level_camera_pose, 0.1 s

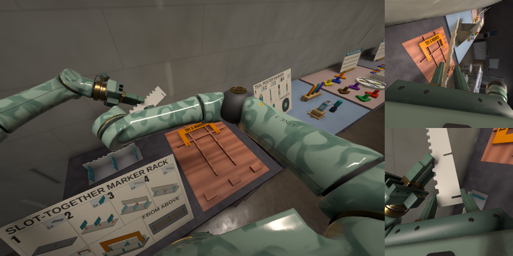R -233 330 353, -32 57 76, 65 71 -26, 54. L -217 312 446, 80 52 30, 60 -76 -26, 24. Base. Camera 630, 0 73 69, 100 0 0
R442583338468557576565571474054 L446578362580552530560424474024 B500500500

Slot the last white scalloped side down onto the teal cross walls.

R442582338468556576565571475045 L446578362580552530560424474000
